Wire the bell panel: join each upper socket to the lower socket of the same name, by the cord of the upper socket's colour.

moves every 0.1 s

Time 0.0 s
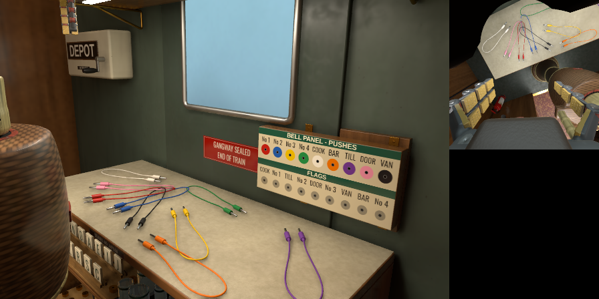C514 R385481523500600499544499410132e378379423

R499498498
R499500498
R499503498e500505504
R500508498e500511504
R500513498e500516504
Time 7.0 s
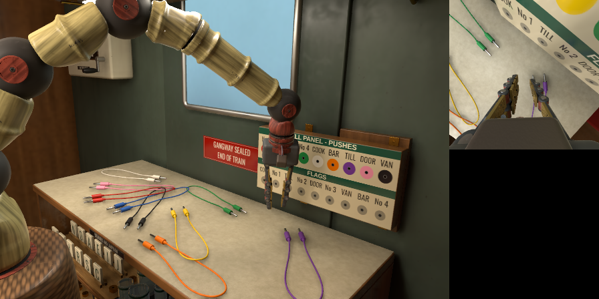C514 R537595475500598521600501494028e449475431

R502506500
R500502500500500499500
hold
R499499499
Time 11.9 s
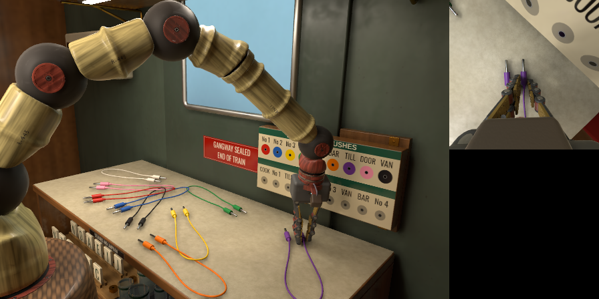C514 R554615464500598520600500500015e473485421

R500500499
hold
hold
hold
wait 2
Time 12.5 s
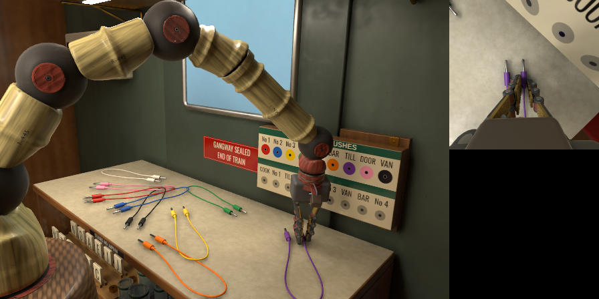C514 R554615464500598521600500500014e473485421

R499492499
R498483500500501500500
R495467502500504500500
R491456504500507500500
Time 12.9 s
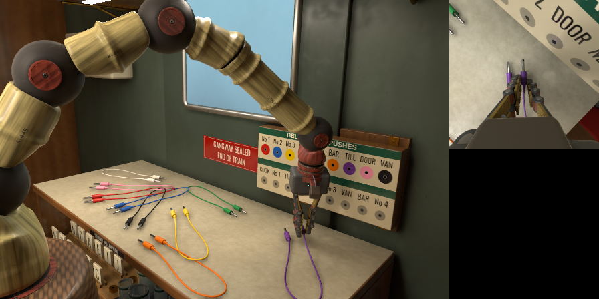C514 R554607464501598521600500496014e470482421

R484447508500513500500
R478448512500519501500
R474455517501524501500
R471465519501526501500
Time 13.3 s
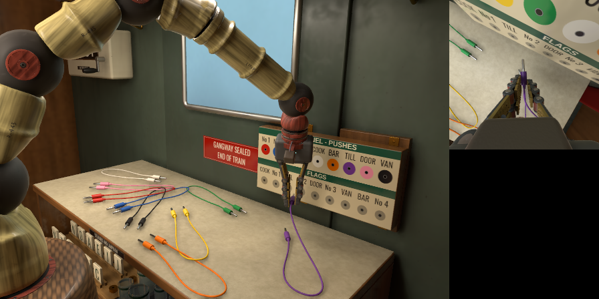C514 R545588470507598520595500469014e457469420

R471478521500528501500
R472488522500528501500
R478500523500525501500
R486506522501520500500
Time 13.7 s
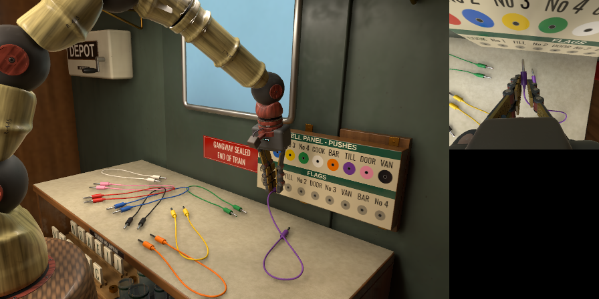C514 R535585479513598516578500438014e447463423

R494509517501513501500
R500508511501507500500
R503504506
R502502503
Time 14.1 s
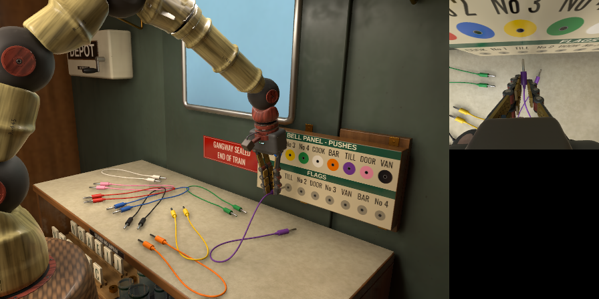C514 R535589484515598515572500431014e448465426

hold
R500499500
hold
R500499499
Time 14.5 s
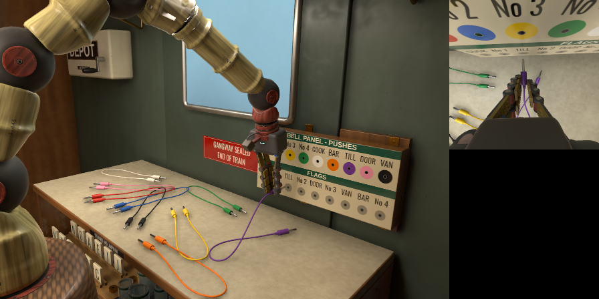C514 R535589484515598515572500431014e448465427

hold
R499498498500501500500
hold
hold
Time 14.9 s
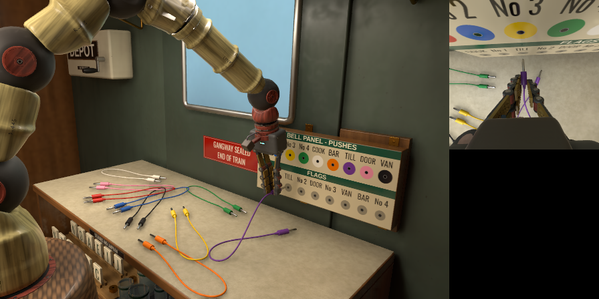C514 R535589484515598515572500430014e448465427

hold
R500499499
hold
R501499498
hold
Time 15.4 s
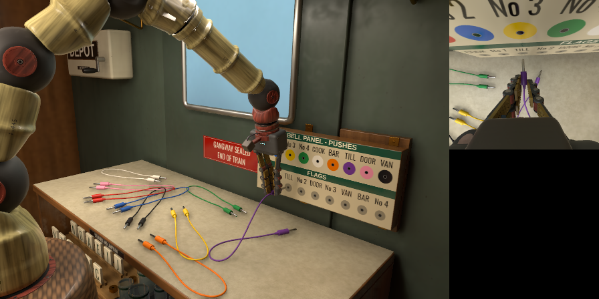C514 R536589484515598515572500430014e448466427

hold
hold
R502500501499499501500
R504502503
R505502504499500501500
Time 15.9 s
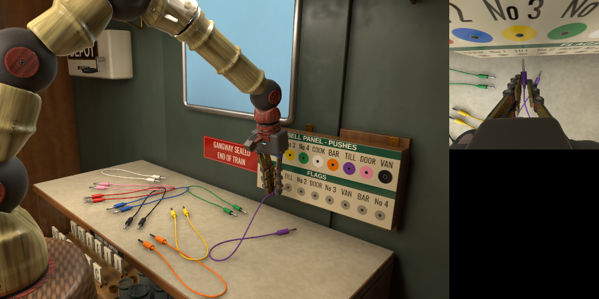C514 R537590485513598514572500431014e450467428

R505500504
R505497504
R505497504
R504498504
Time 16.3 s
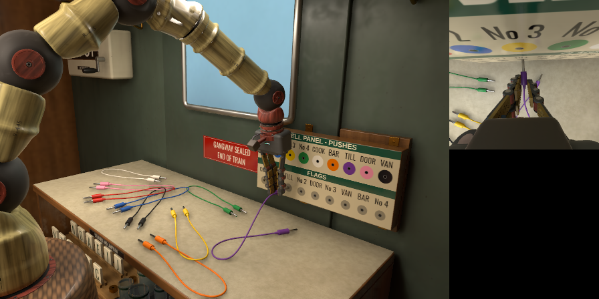C514 R539590487513598513572500431014e452468429

R504499503
R503499501
hold
hold
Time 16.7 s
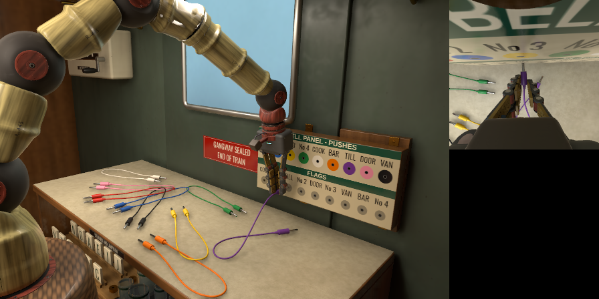C514 R540590488513598514572500431014e453469430

R501498500
R502498501
R505498504
R507498506
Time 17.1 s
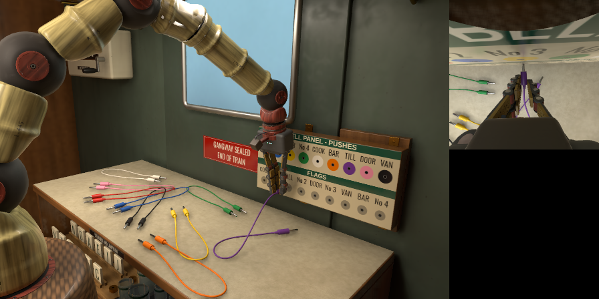C514 R540590489513598513572500431014e453470431

R510497509
R510497509
R511497510
R512498510
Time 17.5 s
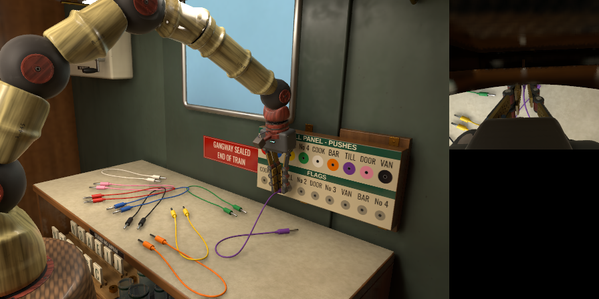C514 R542590491511599512572500431014e456473433

R512498510
R510498508
R508498506
hold
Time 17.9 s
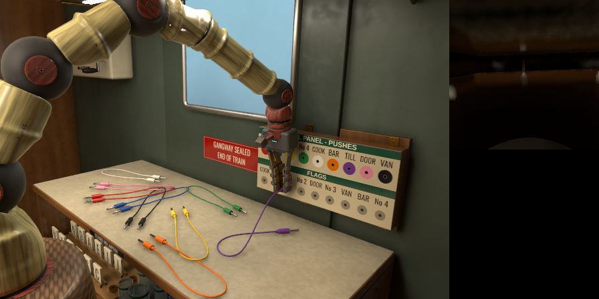C514 R544590492511599512572500431014e457474434

R504498502
R502499500
R500499498
R499499497
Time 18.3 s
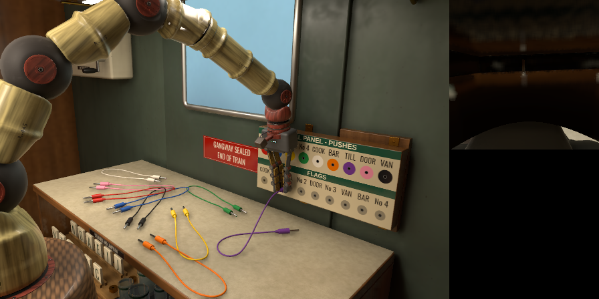C514 R543590492512598513572500431014e456473433

R499499497
hold
hold
R499499497500500500514
hold
